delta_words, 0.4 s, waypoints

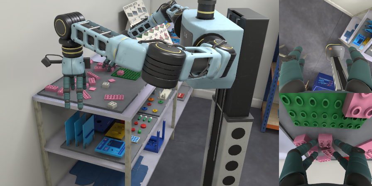R -177 690 1710, -48 87 15, -31 0 -95, 41, tips 18 -29 131, 19 29 131, -19 29 131, -19 -28 131. L -189 436 834, 0 100 0, -8 0 100, 112, tips 19 66 131, 19 -66 131, -19 -66 131, -19 66 131. Base. Camera 728, 1 45 89, 100 -2 0

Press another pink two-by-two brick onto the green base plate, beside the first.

R left 1 down 1 away 1 tipaway 1 close 28t500508499i500492499m500492499r500509498 L right 0 tipaway 0 B500500500
